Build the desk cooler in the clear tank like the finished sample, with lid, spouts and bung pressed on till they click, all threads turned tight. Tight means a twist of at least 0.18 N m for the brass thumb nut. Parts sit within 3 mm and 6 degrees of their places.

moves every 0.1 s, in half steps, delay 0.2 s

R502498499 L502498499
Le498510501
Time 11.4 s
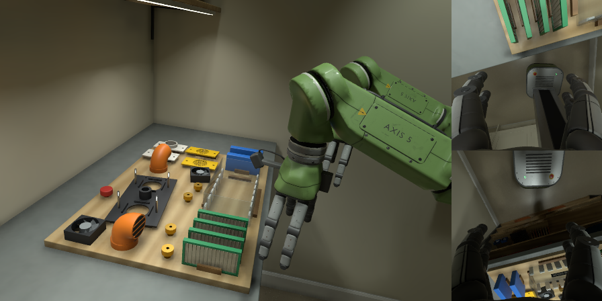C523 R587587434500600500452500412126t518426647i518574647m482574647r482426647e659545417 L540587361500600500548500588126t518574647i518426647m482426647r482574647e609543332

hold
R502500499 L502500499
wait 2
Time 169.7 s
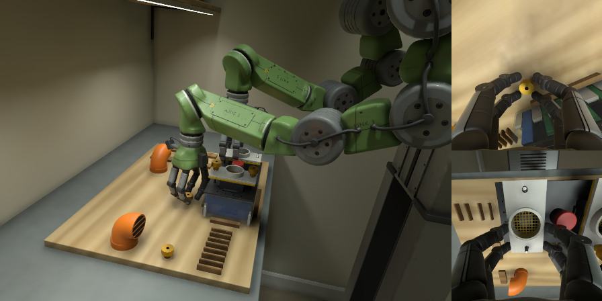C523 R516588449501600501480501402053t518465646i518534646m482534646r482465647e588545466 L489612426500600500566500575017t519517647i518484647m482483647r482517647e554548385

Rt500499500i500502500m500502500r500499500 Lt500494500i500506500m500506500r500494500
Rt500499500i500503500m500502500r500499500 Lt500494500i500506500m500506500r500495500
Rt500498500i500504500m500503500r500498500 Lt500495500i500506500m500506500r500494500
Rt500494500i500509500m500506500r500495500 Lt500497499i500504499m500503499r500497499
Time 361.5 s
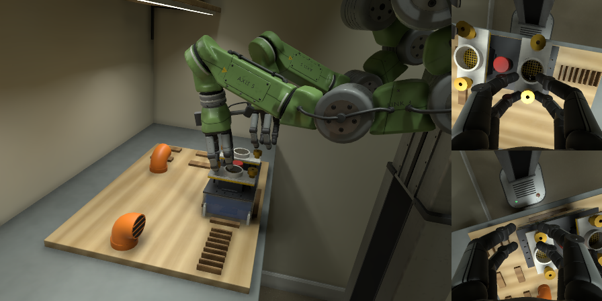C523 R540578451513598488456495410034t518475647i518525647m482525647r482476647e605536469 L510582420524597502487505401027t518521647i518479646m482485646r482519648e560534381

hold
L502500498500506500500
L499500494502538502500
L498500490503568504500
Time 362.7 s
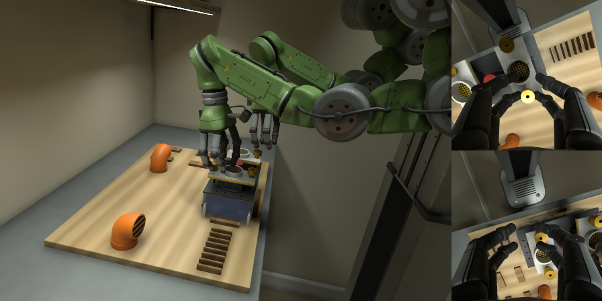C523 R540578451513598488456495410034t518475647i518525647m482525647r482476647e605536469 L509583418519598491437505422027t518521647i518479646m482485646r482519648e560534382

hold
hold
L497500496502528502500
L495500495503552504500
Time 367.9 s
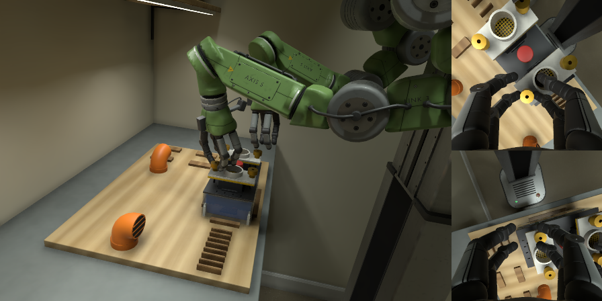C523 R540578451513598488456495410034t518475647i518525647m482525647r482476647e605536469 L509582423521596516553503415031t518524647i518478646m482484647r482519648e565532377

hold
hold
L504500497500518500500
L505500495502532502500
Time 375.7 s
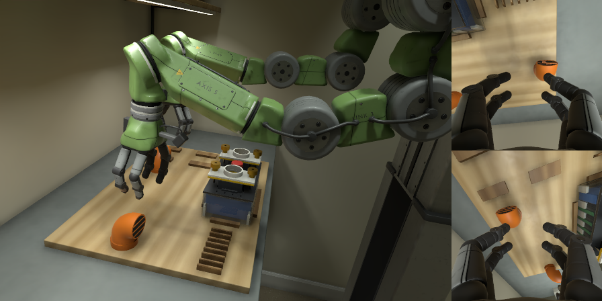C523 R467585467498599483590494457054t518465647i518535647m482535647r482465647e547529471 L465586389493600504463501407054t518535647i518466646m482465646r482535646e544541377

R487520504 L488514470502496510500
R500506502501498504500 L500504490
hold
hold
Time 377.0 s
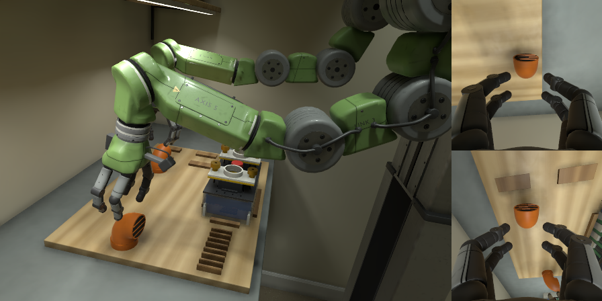C523 R460590469495598483596500470054t518465647i518535647m482535647r482465647e540529473 L459591380484599505467500406054t518535647i518466646m482465646r482535646e545545373

R503546504
R504548501
R504548501
R504542499
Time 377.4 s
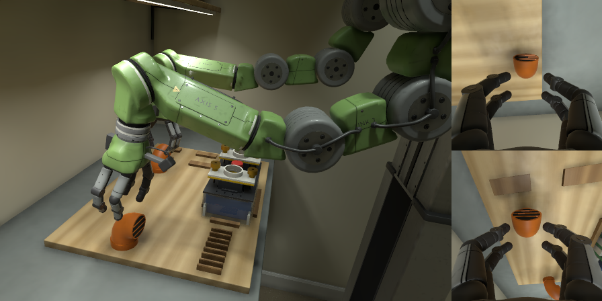C523 R460599469496598483596499471054t518465647i518535647m482535647r482465647e540532473 L459591380484599505467500406054t518535647i518466646m482465646r482535646e545545373

R504534501
R502518500
hold
hold
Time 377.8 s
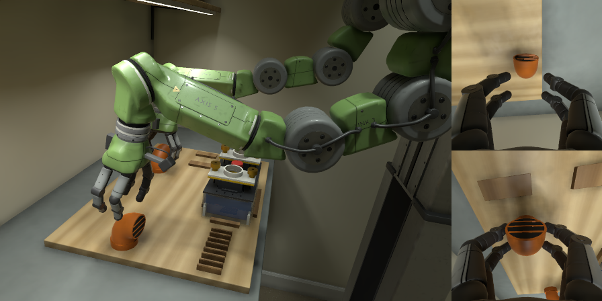C523 R461609469496598483596499470054t518465647i518535647m482535647r482465647e540535473 L459591380484599505467500406054t518535647i518466646m482465646r482535646e545545373

hold
R502498502502500500500
Rt500503500i500497500m500497500r500503500
Rt500508500i500491500m500491500r500508500
Rt500512500i500488500m500488500r500512500
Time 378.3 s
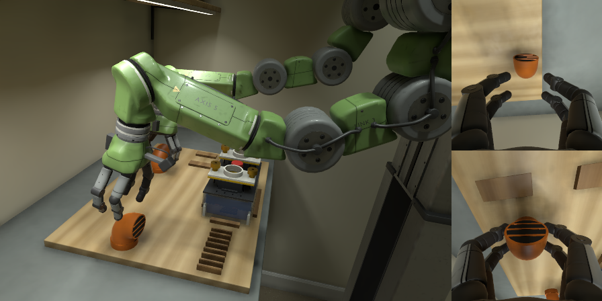C523 R460609469495599484596499470054t518465647i518535647m482535647r482465647e540535473 L459591380484599505467500406054t518535647i518466646m482465646r482535646e545545373

Rt500503500i500498500m500498500r500502500
Rt500514496i500480494m500480494r500520494
Rt500531486i500457477m500456477r500543477
Rt500544472i500443455m500442455r500557456
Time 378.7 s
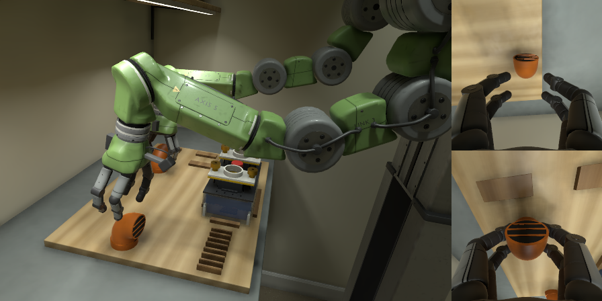C523 R460609469496599484596499470037t519473647i518527647m482527647r482473647e539535473 L459591380484599505467500406054t518535647i518466646m482465646r482535646e545545373

Rt499544470i500442452m500443452r500558453
Rt499543471m500444453
Rt498541473i500442452m500443453
hold
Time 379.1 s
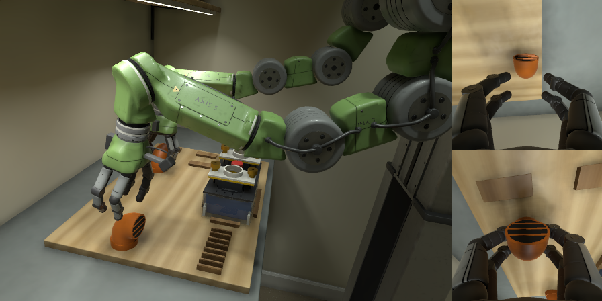C523 R460609469496599484596499470029t520479645i518524646m482523645r482477645e539535473 L459591380484599505467500406054t518535647i518466646m482465646r482535646e545545373

hold
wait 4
R504494499
R504470499
R508442499500502500500
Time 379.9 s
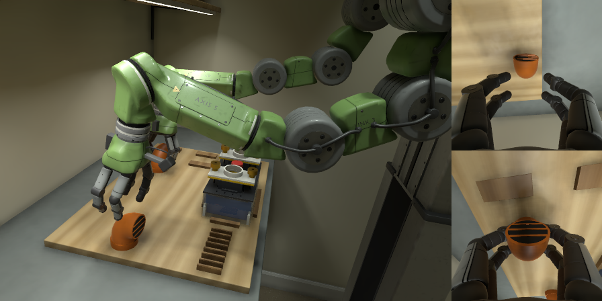C523 R460609469496599484596499470028t520480644i518524646m482523646r482477645e539535473 L459591380484599505467500406054t518535647i518466646m482465646r482535646e545545373

R519414494500510500500
R534402488502522498500
R551402481504534497500
R569412475503544495500
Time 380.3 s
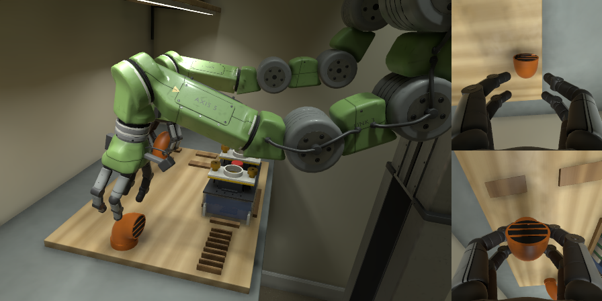C523 R463596469494599484594500466028t520480644i518524646m482523646r482477645e543533472 L459591381484599505467500406054t518535647i518466646m482465646r482535646e545545373

R586430472503554495500
R596444468503562495500
R601458465502568498500t497540475i501442451m501443452r501556454
R605470463502570498500
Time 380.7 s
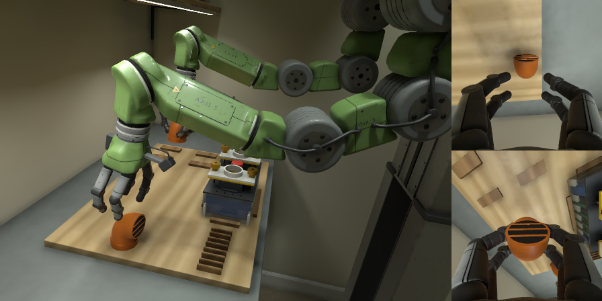C523 R478579464491599489577500436028t520480644i518524646m482523646r482477645e556534469 L459591380484599506467500406054t518535647i518466646m482465646r482535646e545545373

R609482464502572498500e598514488
R611490464500574500500
R613496463500574502500
R609502464498572502500i501442451m501443452r501556455
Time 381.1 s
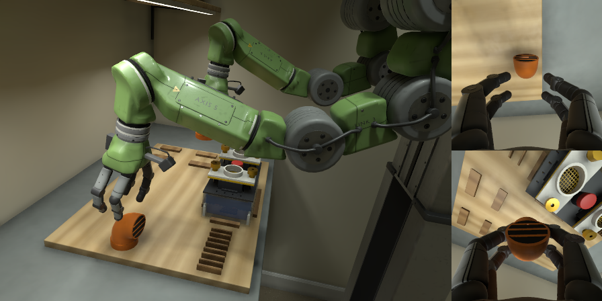C523 R499573456486599496536501407028t520480644i518524646m482523645r482477645e577538466 L459591380484599506467500406054t518535647i518466646m482465646r482535646e545545373

R596508468498564502500
R577510476498552502500i501442451m501443452r501556455
R546508486498530500500i501442451m501443452r501556455
Ri501442451m501443452r501556455
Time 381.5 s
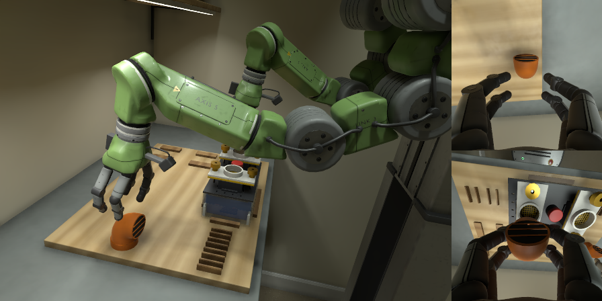C523 R520573449482598503488501401028t520480644i518524646m482523645r482477645e597543467 L459591380484599505467500406054t518535647i518466646m482465646r482535646e545545373

Ri501442451m501443452r501556455
Rt497539475i501442451m501443452r501556455
Ri501442451m501443452r501556455
Ri501442451m501443452r502556455
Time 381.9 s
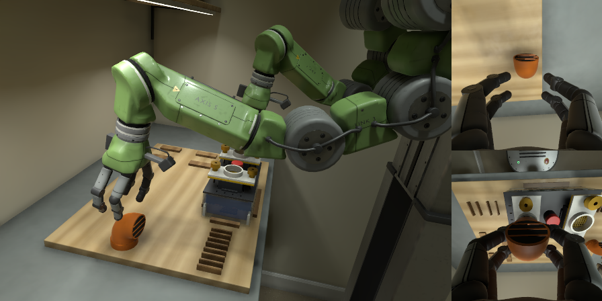C523 R523574448483598504479500402028t520480644i518524646m482523645r482477645e601544469 L459591381484599505467500406054t518535647i518466646m482465646r482535646e545545373

R506498501i501442451m501443452r502556455
Ri502442451m502443452r502556455
R504498499i502442451m502443452r502556455
Ri502442451m502443452r502556455
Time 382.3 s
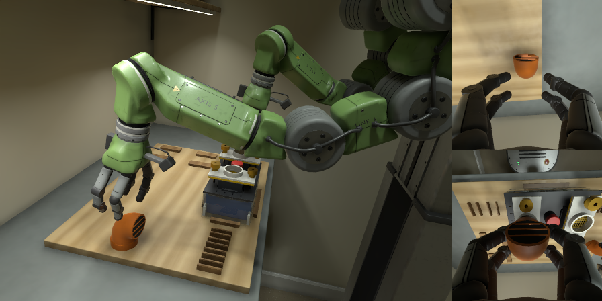C523 R524574448483598504479500402028t520480644i518524646m482523645r482477645e601544469 L459591380484599505467500406054t518535647i518466646m482465646r482535646e545545373

R502500500i502442451m502443452r502556455
Ri502442451m502443452r502556455
Ri502442451m502443452r502556455
R502500500i502442451m502443452r502556455
R502506500t497539476i502442451m502443452r502556455
R500510502498498500500i502442450m502443451r502556454
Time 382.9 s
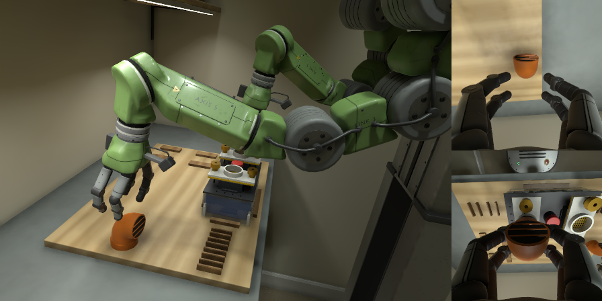C523 R524574448483598504479500402028t520480644i518524646m482523645r482477645e601544469 L459591380484599505467500406054t518535647i518466646m482465646r482535646e545545373

R500514502i502442450m502443451r502556454
R500518502498498500500i502442450m502443451r502556454
R500524502498498500500i502442451m502443452r502556455
R500524502498498500500i502442451m502443452r502556455
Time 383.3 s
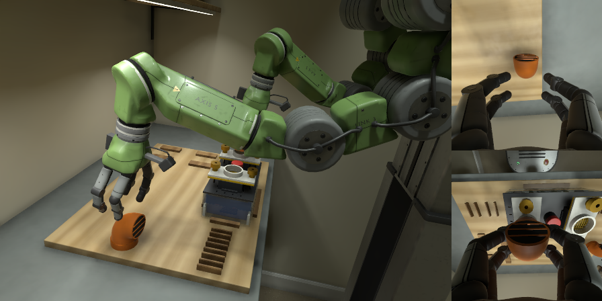C523 R524576448483598503480499402028t520480644i518523645m482523645r482477645e601545469 L459591380484599505467500406054t518535647i518466646m482465646r482535646e545545373

R502520500i502443452m502443452r502557455
Rt498541473i500443453m500444453r500557454
hold
R504520499
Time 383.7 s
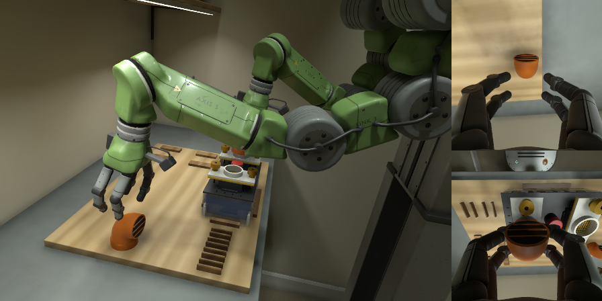C523 R523579448482598501481497402028t520479644i518523645m482522645r482477645e602547469 L460591381484598505467500406054t518535647i518466646m482465646r482535646e545545373

hold
R504512499
R504500499
R504486499
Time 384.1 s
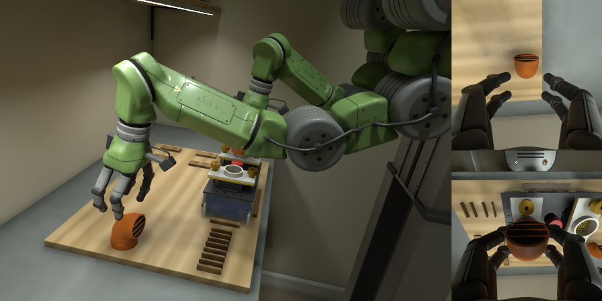C523 R523579448483598500482497402028t520480644i518523645m482522645r482477645e601547469 L459591381484599505467500406054t518535647i518466646m482465646r482535646e545545373

R502474500
R504472499
hold
hold
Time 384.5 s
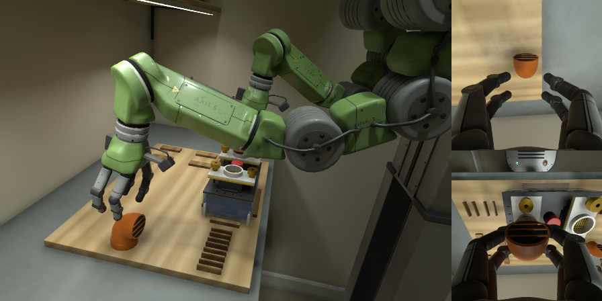C523 R523575448483599501481498402027t521480644i518523645m482523645r482477645e601546469 L459591380484599505467500406054t518535647i518466646m482465646r482535646e545545373

hold
hold
hold
R500498502
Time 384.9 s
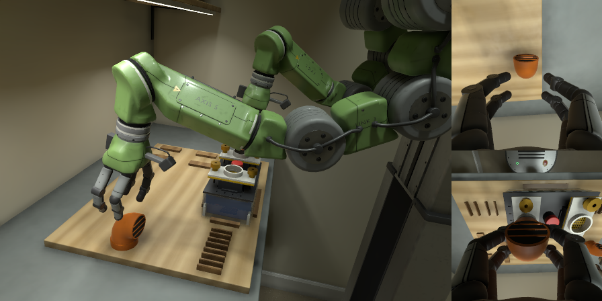C523 R523574448483599501481498402027t521480644i518523645m482522645r482477645e601545469 L459591380484599505467500406054t518535647i518466646m482465646r482535646e545545373

R500498502
hold
hold
R502500500
R502502500
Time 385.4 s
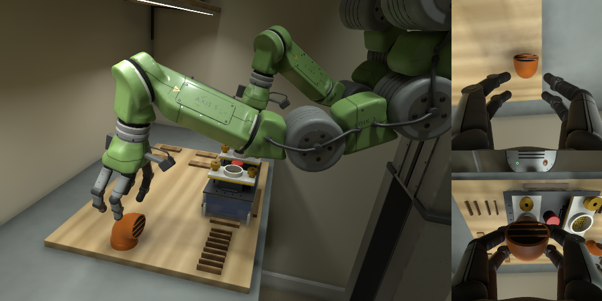C523 R523574448483599501481498402027t521480644i518523645m482522645r482477645e601545469 L459591380484599505467500406054t518535647i518466646m482465646r482535646e545545373

R502508500
R504512499
R504516499
R504518499498500500500
R504522499
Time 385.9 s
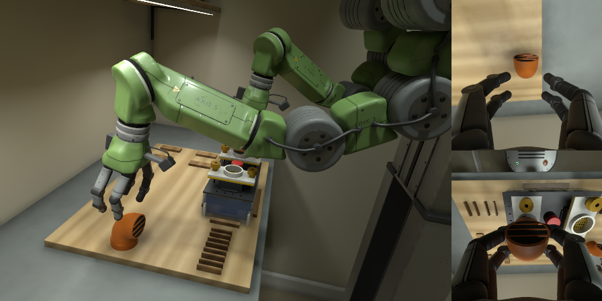C523 R523576448483599501481498402027t521480644i518523645m482522645r482477645e601546469 L459591380484599505467500406054t518535647i518466646m482465646r482535646e545545373

R502522500
R502514500
hold
hold
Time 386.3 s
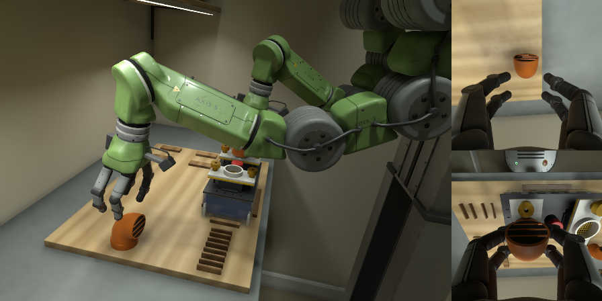C523 R523580448483599501481497402027t521480644i518523645m482522645r482477645e602548469 L459591380484599505467500406054t518535647i518466646m482465646r482535646e545545373

R502504500
R502510500
R502514502
R502520502
R502526502
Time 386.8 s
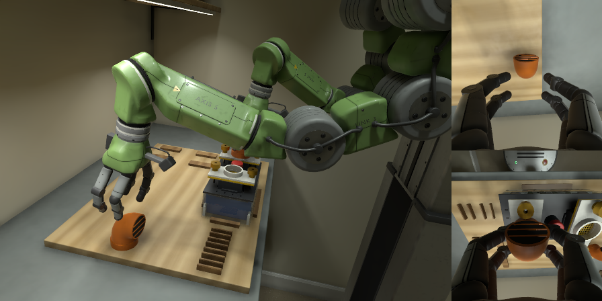C523 R523581448483598501481497402027t521480644i518523645m482522645r482477645e602549469 L459591380484599505467500406054t518535647i518466646m482465646r482535646e545545373

R502530502
R502534502
R502538502e511508504
R500542500
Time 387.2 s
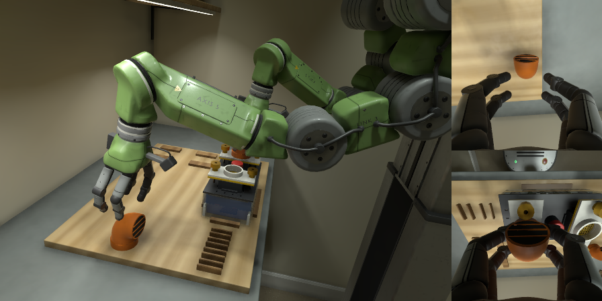C523 R523581448482598500481497402027t521480643i518524645m482523645r482477645e602549469 L460591380484598505467500406054t518535647i518466646m482465646r482535646e545545373

R500544500
hold
R500542502
R500532502
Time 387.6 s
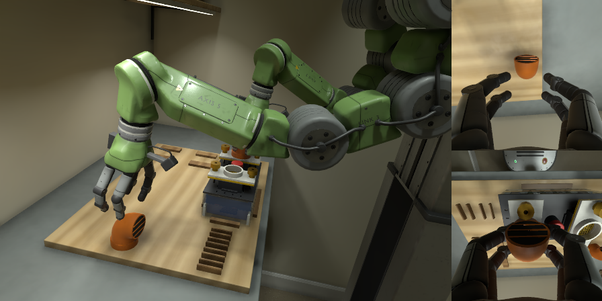C523 R523582448482598500481497402027t521480643i518524645m482523645r482477645e602549469 L460590381483598505467500406054t518535647i518466646m482465646r482535646e545545373

R502522502
R502512502
R502504500
R502498500
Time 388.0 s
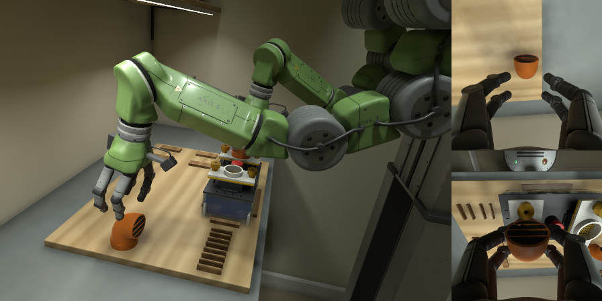C523 R523582448482598500481497402027t521481643i518524645m482523645r482477645e602549469 L460591380484598505467500406054t518535647i518466646m482465646r482535646e545545373

R502494500
hold
hold
L504514501
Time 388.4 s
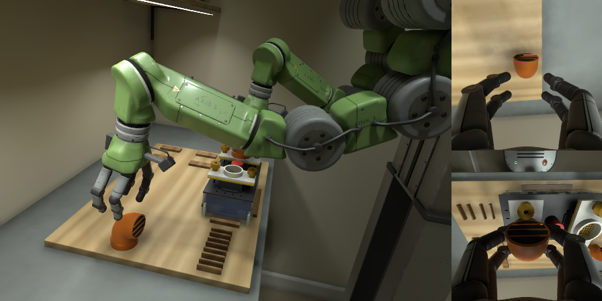C523 R523581448483599500481497402027t521481643i518524645m482523645r482477645e603548469 L459591381484599505467500406054t518535647i518466646m482465646r482535646e545545373

L504532501
L505546503
L502548502502500502500
L502548502
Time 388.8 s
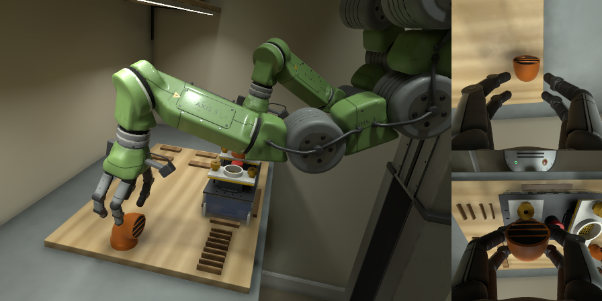C523 R523581448483598500481497402027t521481643i518524645m482523645r482477645e603548469 L459595381484599505467500406054t518535647i518466646m482465646r482535646e545546373

L504548499
L504544499e502520502
L502534500
L502518502
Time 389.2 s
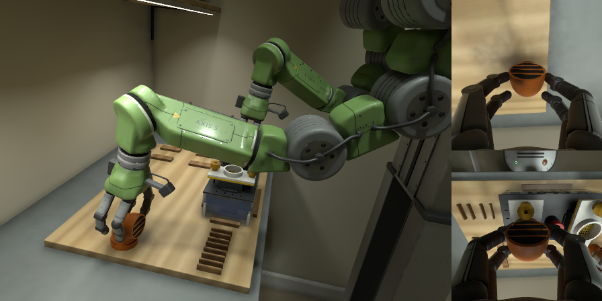C523 R523581448483598500481497402027t521481643i518524645m482523645r482477645e603548469 L460606381484598506467501406054t518535647i518466646m482465646r482535646e547549373

hold
hold
hold
hold
hold
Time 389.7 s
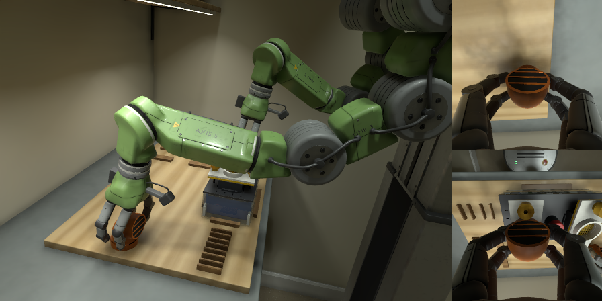C523 R523581448483598500481497402027t521481643i518524645m482523645r482477645e602549469 L460609381483598506467501406054t518535647i518466646m482465646r482535646e547551373

hold
L504498497
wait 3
R502498502t498522490i500464483m500464483r500535483 Lt500494500i500505500m500505500r500495500
R502500502t500501500i500499500m500499500r500501500 Lt500489500i500511500m500511500r500489500
Rt500499500i500501500m500501500r500499500 Lt500488500i500512500m500512500r500488500
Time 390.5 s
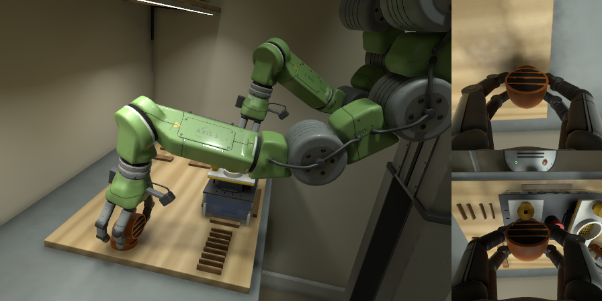C523 R523581448483598500481497402027t521480643i518524645m482523645r482477645e602549469 L460609381483598506467501406052t518534647i518466646m482466647r482534647e547551373

Rt500499500i500501500m500501500r500499500 Lt500495499i500507499m500507499r500493499
Rt499499500i500501500m500501500r500499500 Lt500479492i500529489m500529489r500472489
Rt499498500i500502500m500501500r500498500 Lt500463480i500549470m500549470r500452470
Rt499489501i500509500m500510500r500490501 Lt500465482i500546472m500546472r500454473
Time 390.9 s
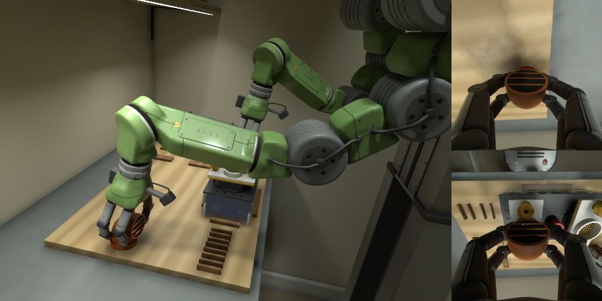C523 R523581448483598500481497402033t522478644i518526646m482526646r482475645e602549469 L460609381483598506467501406033t518524646i518476646m482475646r482525646e547551373

R502498500t498484502i500513500m500514500r500486501 Lt499468483m500545473
R502486500t498487502i500510500r500490501
R504470499t498495501i500504500m500505500r500496500 L502494502
R504452499m500500501 L507476505t499469484
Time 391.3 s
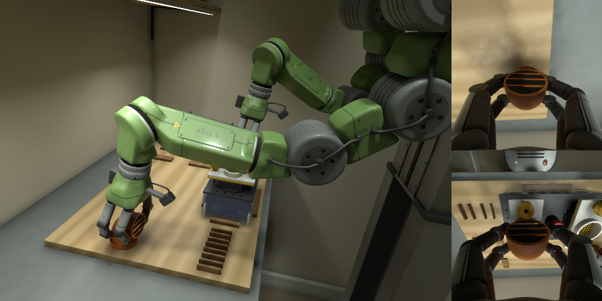C523 R523581448483599501481497402056t520465646i518536646m482536646r482464646e602549469 L460609381483598506467501406029t519522645i518477646m482477645r482523645e547551373

R502440502m500499500 L514456508500498500500
R504436509m500499500 L532438519
R505440517500500498500i500499501 L551428534500498500500t499467482i500548469m500547470r500453471
R509456525501500496500 L563430544500496500500t499463478i500552462m500552463r500449465
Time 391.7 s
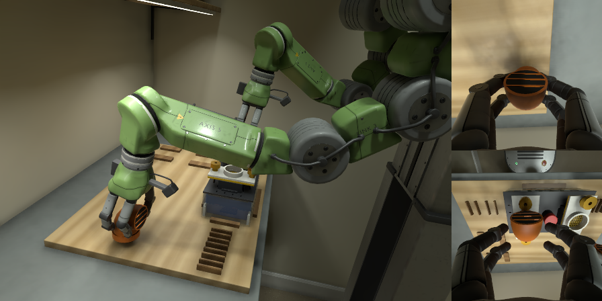C523 R523571448483599500481497402060t518462646i518538646m482538647r482463646e601544469 L461603382483598506468501405029t520522645i518477646m482477645r482523645e548550373

R508472533501500494500e498476498 L569434546500496498500t498460474i500556456m500555457r500445458
R510490545501500494500e502490498 L574440548500496498500t498458472i500557452m500557453r500444455e545486504
R510506555501500492500e508490499 L574444550500496498500
R513524561500500490500 L576452549502496498500e545486500
